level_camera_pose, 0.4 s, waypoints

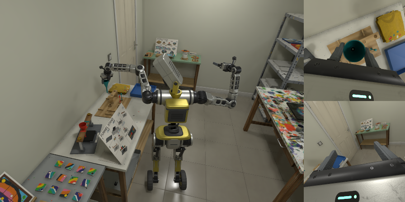R 641 604 1568, -36 9 93, 93 14 34, 110. L -437 836 1591, -30 90 32, 73 0 68, 57. Base. Camera 1929, 2 55 83, 100 -3 0
R660651642464509593593514534110 L391709648470590532573500568057 B500500500

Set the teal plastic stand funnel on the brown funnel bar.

L384703619459590513530500595051
